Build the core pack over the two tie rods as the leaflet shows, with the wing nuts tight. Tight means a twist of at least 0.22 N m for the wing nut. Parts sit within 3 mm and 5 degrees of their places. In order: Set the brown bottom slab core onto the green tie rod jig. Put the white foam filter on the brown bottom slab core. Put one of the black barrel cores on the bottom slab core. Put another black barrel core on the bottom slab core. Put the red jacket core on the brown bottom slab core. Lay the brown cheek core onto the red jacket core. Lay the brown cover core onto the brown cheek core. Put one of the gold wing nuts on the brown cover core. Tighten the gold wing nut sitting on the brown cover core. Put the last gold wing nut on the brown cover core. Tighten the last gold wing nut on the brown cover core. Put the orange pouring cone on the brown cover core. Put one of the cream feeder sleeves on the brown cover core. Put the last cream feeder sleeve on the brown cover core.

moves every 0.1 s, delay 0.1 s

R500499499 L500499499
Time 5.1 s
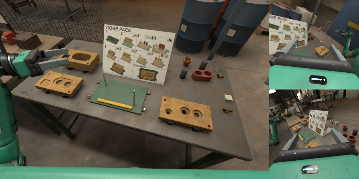C550 R600560315432515572574513567110e632629225 L444560338590507543543474413110e384634264 E501550

R500497499 L500497499
R499491499e500492500 L499491499e500492500
R499483499e499484500 L499484499e501484499
R500477498e500478501 L499477498e500479500
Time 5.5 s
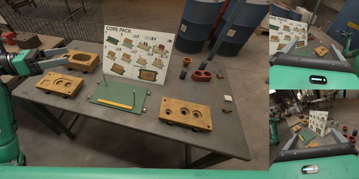C550 R600559315432515572574513567110e633630225 L444560338590507543543474414110e383635264 E501550

R500473498e504476502 L500473498e498476504
R500474499e504476502 L500474499e498476504
R499478499e501479500 L500479499e500479501
R499480499e500480500 L499480499e501481500
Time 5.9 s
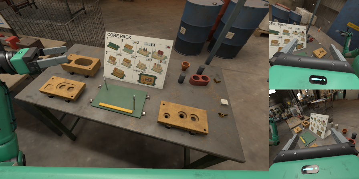C550 R600558315432515572574513566110e634629226 L444559338590507543543474414110e383634265 E501550

R499480498e500480500 L499479499e500480500
R500480498e500481500 L500480499e500480499
R500480499e499480500 L500481498e501481499
R500484499e497483498 L499484498e503483496
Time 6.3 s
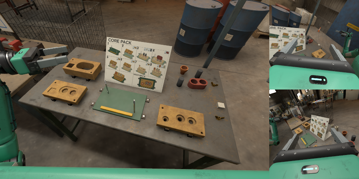C550 R600558315432515572574513567110e634629226 L444559338590507543543474414110e383634265 E501550

R499491499e496490498 L499491499e503489496
hold
L500499499
hold
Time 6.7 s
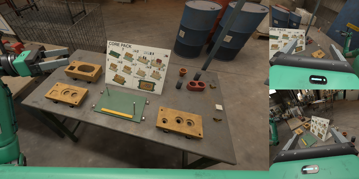C550 R600560315432515572573513567110e632629225 L444561338590507543543474414110e384634264 E501550

hold
hold
B502503498
B506512492
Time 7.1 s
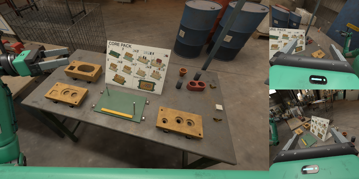C550 R600560315432515572574513567110e632629225 L444560338590507543543474414110e384634264 E501550

B511523484
R495498501 B516534477
B521543472
B525550466
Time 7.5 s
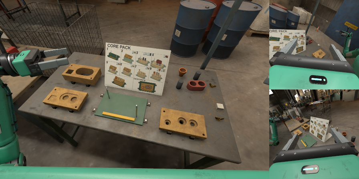C550 R599560315432515572573513567110e634629226 L444560338590507543543475414110e384634262 E501550

B528553463
B528554463
B528554463
B526551465
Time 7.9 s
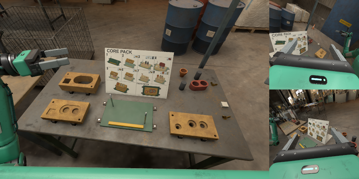C550 R600560315432515572574513566110e635629225 L444561338590507543543474414110e386634261 E501550

B523545469
B518536475
B513527482
B508516489
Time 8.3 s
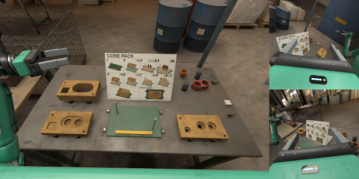C550 R600559315432515572574513566110e635629225 L445561338590507543543474414110e386634262 E501550

hold
hold
hold
hold
